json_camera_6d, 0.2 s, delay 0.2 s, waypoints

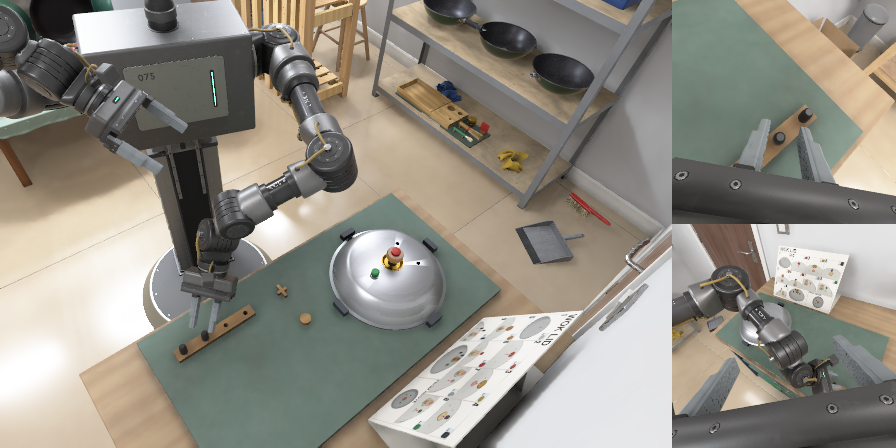R -303 -142 834, 76 51 40, -14 73 -67, 110. L -300 226 1044, -21 96 16, -97 -22 5, 33. Base. Camera 1904, 10 -63 -77
{"right": {"position": [-0.303, -0.142, 0.834], "rotation": [0.638, -0.454, -0.622, -0.137, 0.728, -0.672], "gripper": 0.110}, "left": {"position": [-0.300, 0.226, 1.044], "rotation": [-0.081, 0.144, -0.986, -0.974, -0.221, 0.048], "gripper": 0.033}, "base": [0.000, 0.000, 0.000]}

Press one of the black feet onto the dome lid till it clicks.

{"right": {"position": [-0.303, -0.142, 0.834], "rotation": [0.638, -0.454, -0.622, -0.137, 0.728, -0.672], "gripper": 0.110}, "left": {"position": [-0.304, 0.252, 1.067], "rotation": [-0.088, 0.141, -0.986, -0.972, -0.227, 0.054], "gripper": 0.033}, "base": [0.000, 0.000, -0.001]}
